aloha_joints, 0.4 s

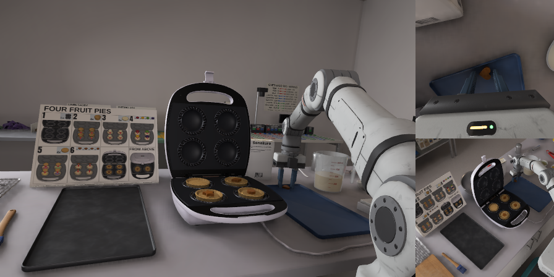R joints 26 60 55 0 65 -8, 707 -313 19, 1 1 -100, -31 -95 -1, 37. Torso joints 531. Base. Camera -102 352 327, 92 -37 -15, -36 -93 7
[0.453, 1.053, 0.956, 0.008, 1.128, -0.139, 0.34, 0.531, 0.000, 0.000, 0.000]

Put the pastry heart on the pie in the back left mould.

[0.453, 1.056, 0.956, 0.008, 1.126, -0.138, 0.30, 0.531, 0.000, 0.000, 0.000]
